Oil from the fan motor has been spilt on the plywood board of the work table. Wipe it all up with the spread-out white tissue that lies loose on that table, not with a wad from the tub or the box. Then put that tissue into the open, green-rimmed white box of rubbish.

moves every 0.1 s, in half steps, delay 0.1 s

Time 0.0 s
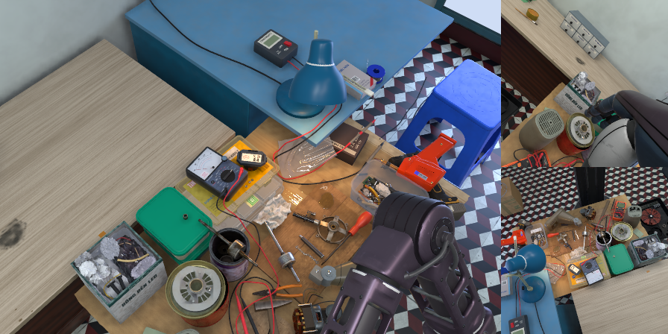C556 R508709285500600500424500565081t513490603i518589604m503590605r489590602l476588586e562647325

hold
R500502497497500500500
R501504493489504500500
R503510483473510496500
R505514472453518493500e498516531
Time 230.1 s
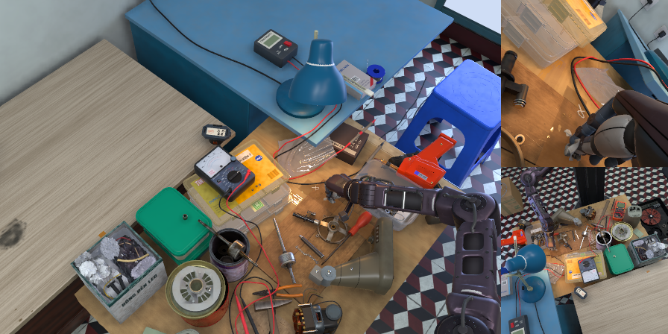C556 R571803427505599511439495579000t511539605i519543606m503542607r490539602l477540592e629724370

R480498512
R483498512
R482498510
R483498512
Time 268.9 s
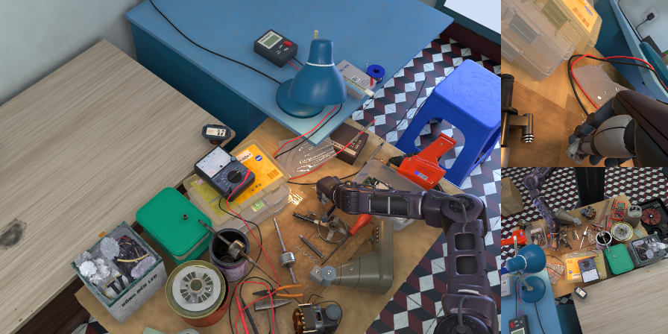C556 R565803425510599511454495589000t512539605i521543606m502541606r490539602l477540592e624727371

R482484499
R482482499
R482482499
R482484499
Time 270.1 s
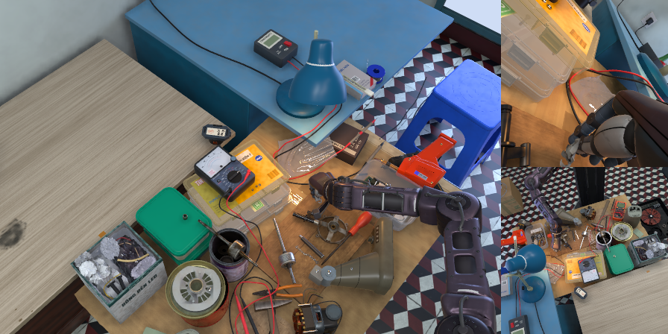C556 R560798426510599511454495589000t512539605i521543606m502541606r490539602l477540592e621727372

R523512500503496497500
R531516500501496496500
R528516500501496496500
R524512501
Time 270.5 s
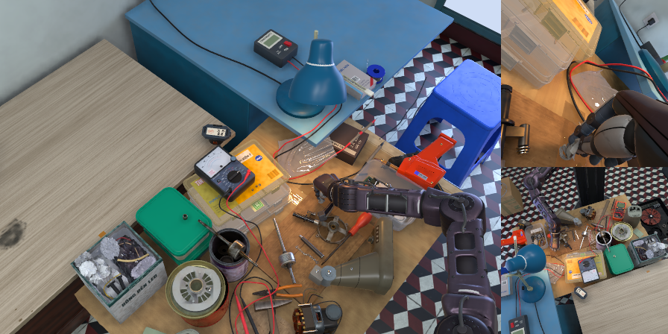C556 R565801426512599512452495588000t512539605i521543606m502541606r490539602l477540592e623727371

R518508504501498499500
R514504505
R510504507
R509502506
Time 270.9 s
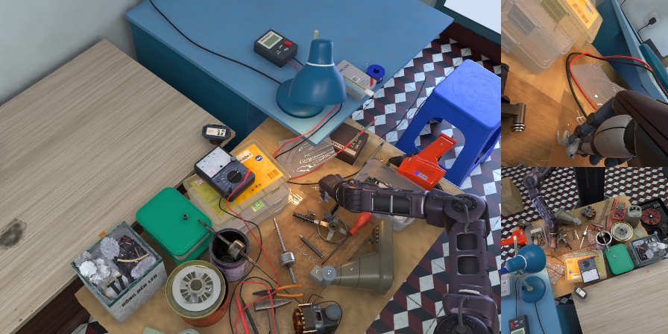C556 R568802427513598513451495587000t512539605i521543606m502541606r490539602l477540592e625727371

R506502506
R507502507
R507502507
R507500504
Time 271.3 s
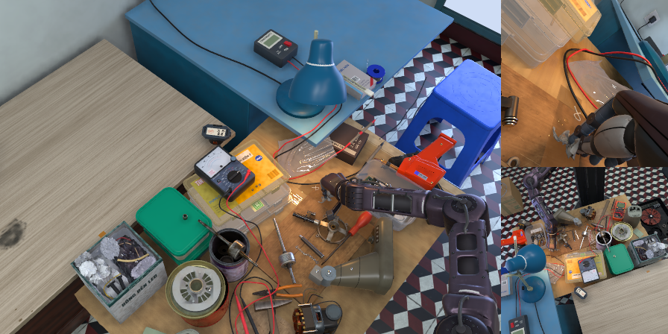C556 R570803429513598513451495587000t512539605i521543606m502541606r490539602l477540592e625727371

R506500503
R504500504
R504500504e497494503
R503498503
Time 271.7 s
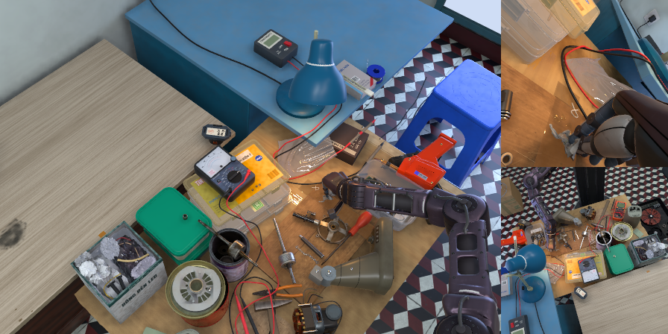C556 R571804430513598513451495587000t512539605i521543606m502541606r490539602l477540592e625727371

R503498503
R506498503
R506498503
R504498504
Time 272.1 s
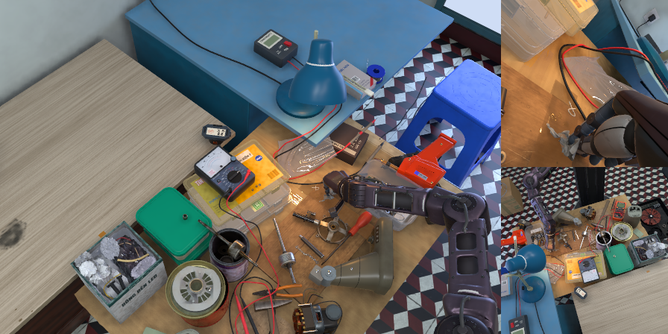C556 R572803431513598513451495587000t512539605i521543606m502541606r490539602l477540592e625726371

R503498503
R503498503
R506498503
R506498503
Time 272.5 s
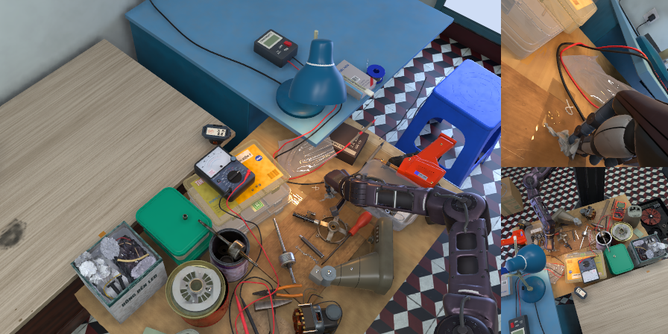C556 R573803432513598513451495587000t512539605i521543606m502541606r490539602l477540592e625726371

R503500503
R503500503
R503498503
R506498503
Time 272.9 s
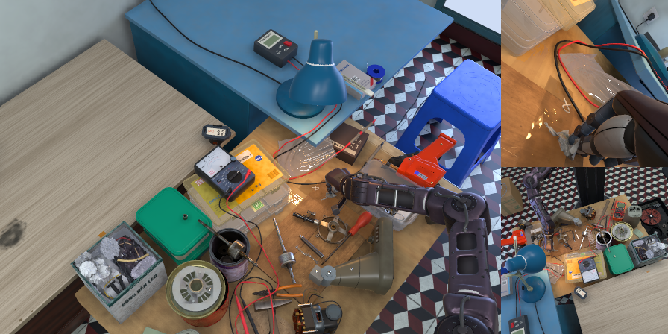C556 R573804433513598513451495587000t512539605i521543606m502541606r490539602l477540592e625726371

R504498504
R503498503
R503498503
R504498501
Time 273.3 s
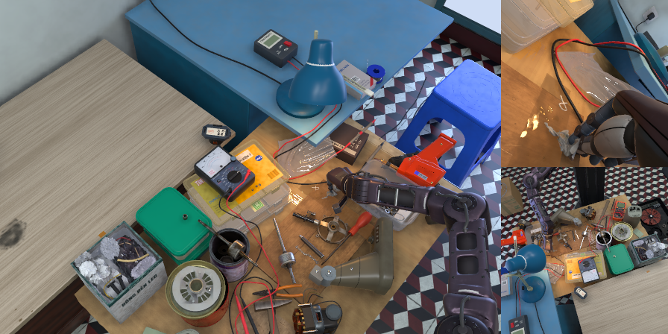C556 R574803434513598513451495587000t512539605i521543606m502541606r490539602l477540592e625726371

R504498501
R501498499
R496500496
R493500493
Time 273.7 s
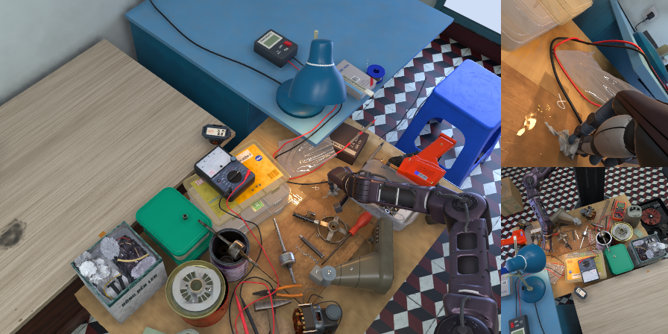C556 R575803434513598513451495587000t512539605i521543606m502541606r490539602l477540592e625726371

R494500492
R494498492
R496498493
R494498492
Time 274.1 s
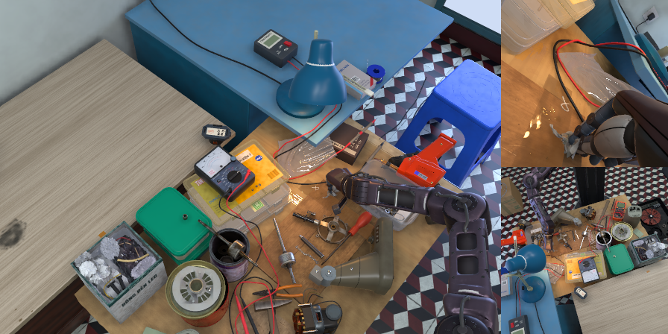C556 R574803433513598513451495587000t512539605i521543606m502541606r490539602l477540592e625726371

R494500492
R494500492
R494500492
R494498492
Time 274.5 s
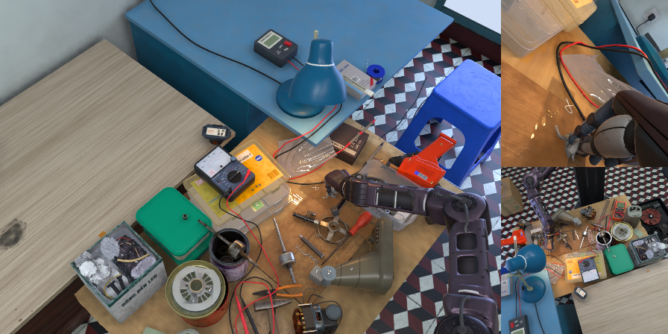C556 R573804432513598513451495587000t512539605i521543606m502541606r490539602l477540592e625726371

R496498493
R496498493
R494498494
hold
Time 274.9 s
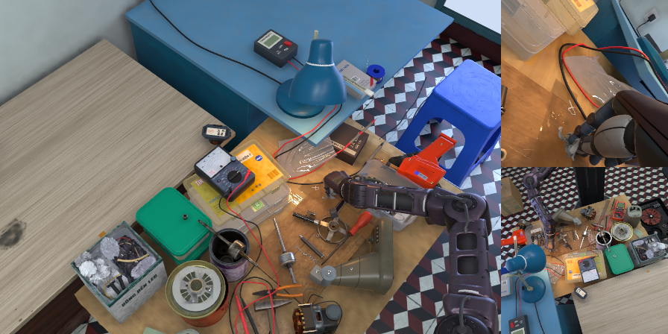C556 R572804430513598513451495587000t512539605i521543606m502541606r490539602l477540592e625726371

hold
hold
hold
R499498496
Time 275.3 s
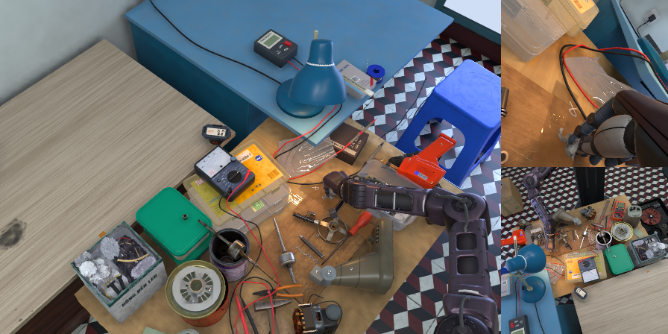C556 R571804430513598513451495587000t512539605i521543606m502541606r490539602l477540592e625726371

R497498494
R496498493
R496498493
R496500493
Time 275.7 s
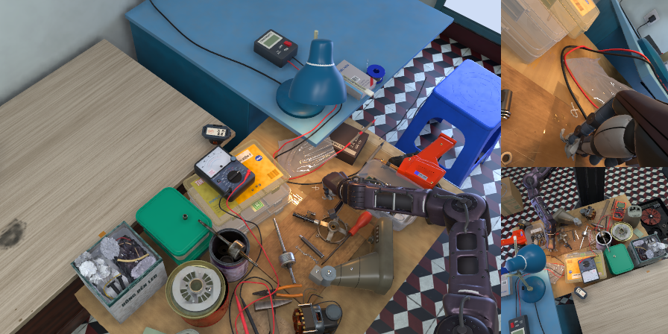C556 R571803430513598513451495587000t512539605i521543606m502541606r490539602l477540592e625726371

R496500493
R496498493
R496498493
R497498494
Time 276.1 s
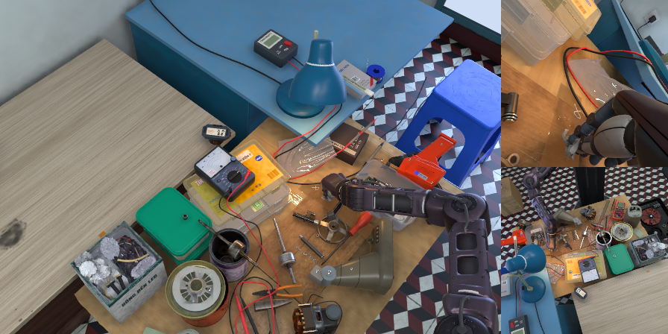C556 R570803428513598513451495587000t512539605i521543606m502541606r490539602l477540592e625726371

R496498493
R496498493
R496498493
R496498493
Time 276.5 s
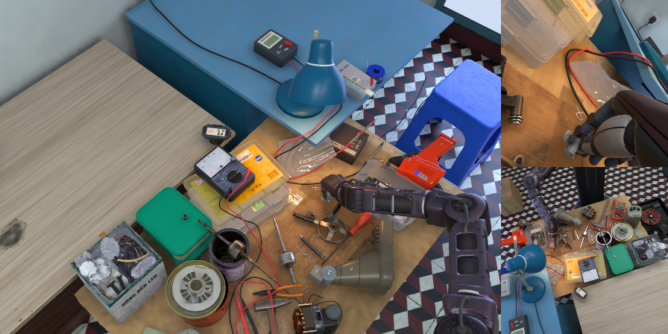C556 R569803428513598513451495587000t512539605i521543606m502541606r490539602l477540592e625726371

R494498494
R494498494
R496498493
R496498493
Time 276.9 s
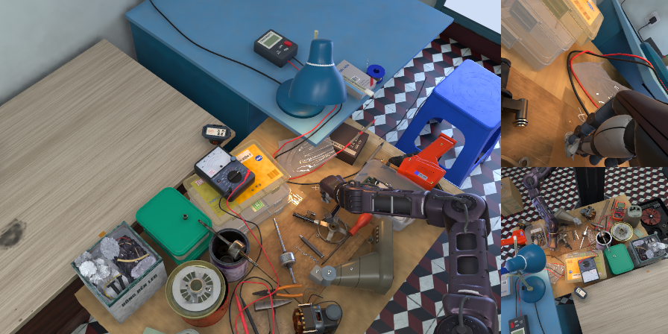C556 R568803427513598513451495587000t512539605i521543606m502541606r490539602l477540592e625727371

R497498494
R496498493
R496498493
R496498493
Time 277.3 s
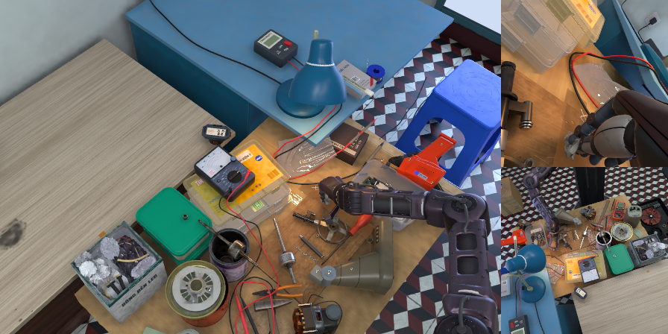C556 R568803426513598513451495587000t512539605i521543606m502541606r490539602l477540592e625727371

R494498494
R493494493
R494488492
R493476490
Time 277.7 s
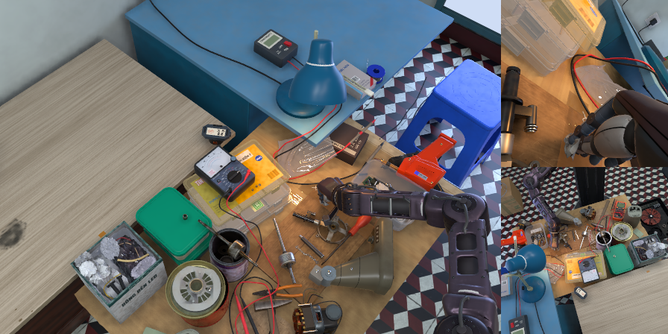C556 R567803424513598513451495587000t512539605i521543606m502541606r490539602l477540592e625727371

R490464487
R487458487
R487458487
R487458487
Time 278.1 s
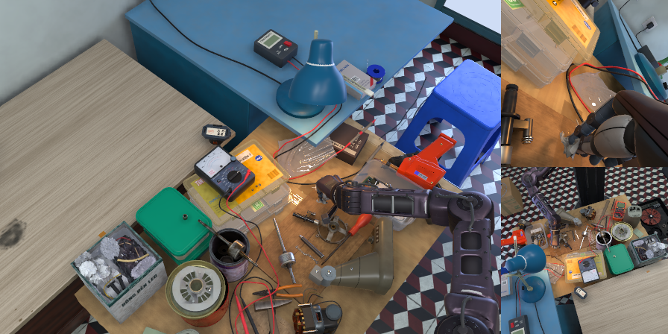C556 R565796422513598513451495587000t512539605i521543606m502541606r490539602l477540592e626724371

R490462487
R493474493
hold
hold
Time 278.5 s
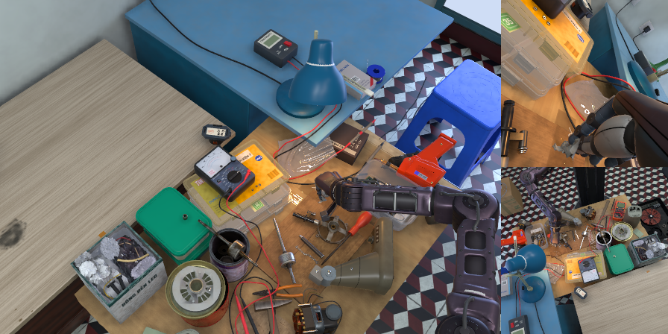C556 R563789421513598513451495587000t512539605i521543606m502541606r490539602l477540592e628722371

hold
R500500497
hold
hold
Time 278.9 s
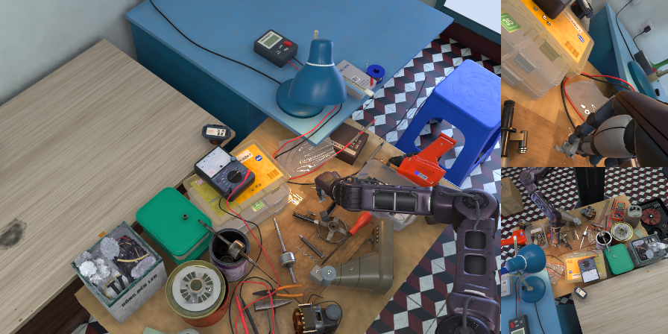C556 R563790421513598513451495587000t512539605i521543606m502541606r490539602l477540592e628722371

hold
hold
hold
hold
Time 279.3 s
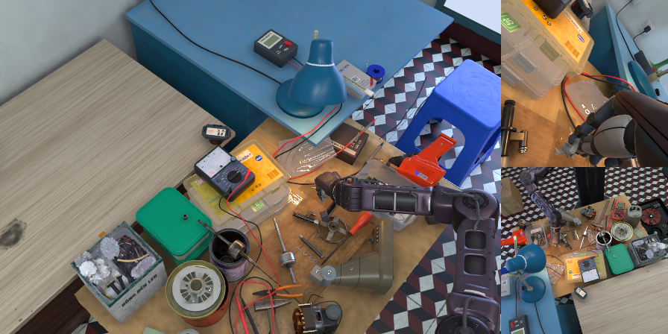C556 R563790421513598513451495587000t512539605i521543606m502541606r490539602l477540592e628722371

hold
hold
hold
hold
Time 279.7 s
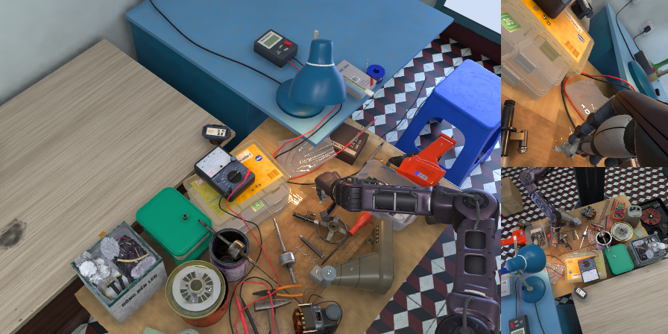C556 R563790421513598513451495587000t512539605i521543606m502541606r490539602l477540592e628722371

hold
hold
hold
hold
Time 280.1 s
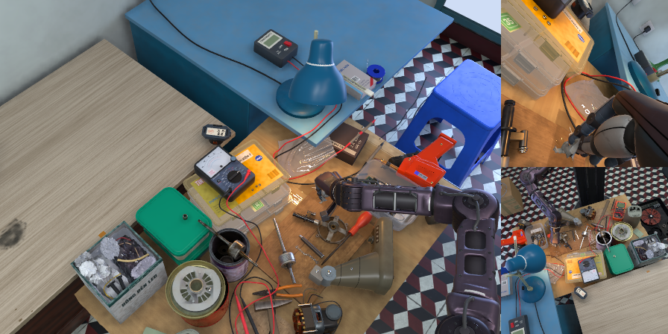C556 R563790421513598513451495587000t512539605i521543606m502541606r490539602l477540592e628722371

hold
hold
hold
hold
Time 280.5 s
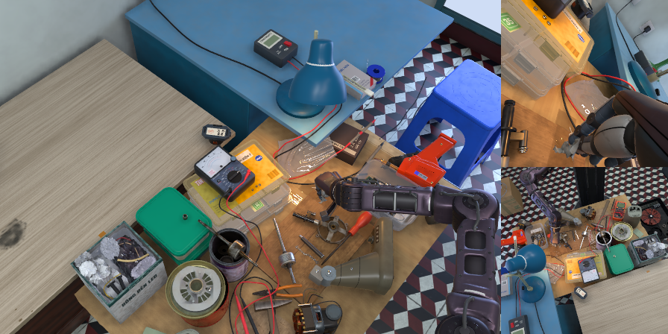C556 R563790421513598513451495587000t512539605i521543606m502541606r490539602l477540592e628722371

hold
hold
hold
hold
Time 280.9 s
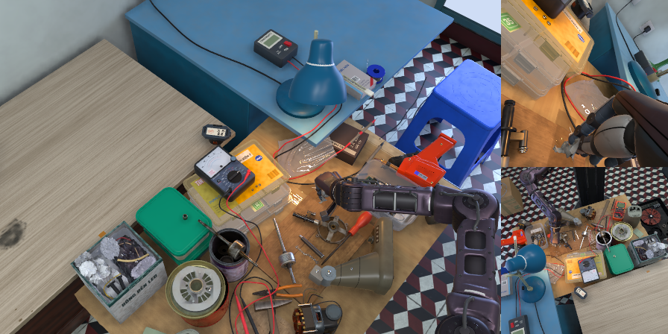C556 R563790421513598513451495587000t512539605i521543606m502541606r490539602l477540592e628722371

hold
R491476492501498504500
R480450483502494510500
R467422476500490517500
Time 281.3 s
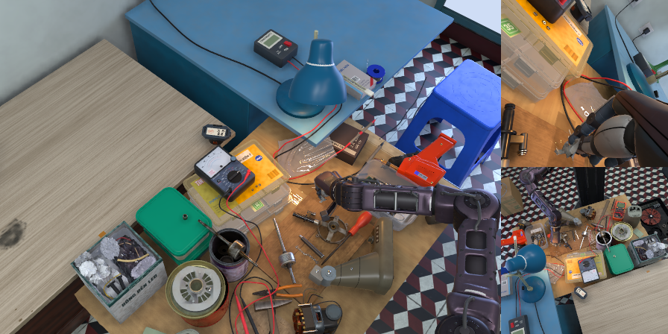C556 R562787420511599513450494586000t512539605i521543606m502541606r490539602l477540592e628722371

R457410469499488518500
R444412462499486518500
R433422457499486516500e492482506
R419438451500484511500e470488513
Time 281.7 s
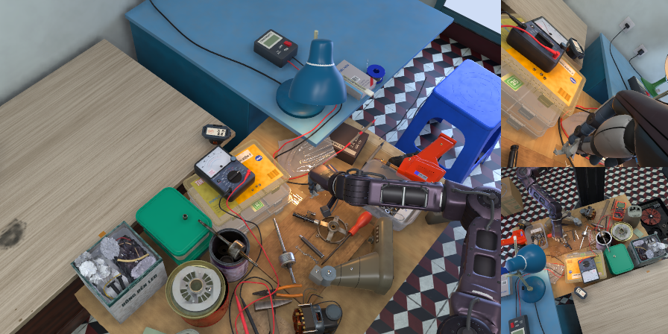C556 R552770414497599513444488582000t512539605i521542606m502541606r490539602l477540592e631718370

R412454447501484507500
R406464445501484504500
R405468446501484504500
R405468446501484504500
